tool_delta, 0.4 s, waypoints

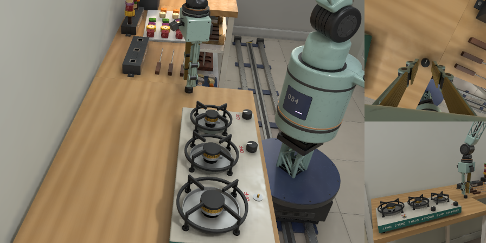R 75 682 1217, 0 100 -1, -21 1 98, 42. Base. Camera 743, 4 59 81, 100 -7 0

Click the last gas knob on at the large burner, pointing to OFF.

R499500530499500499500 B500500500
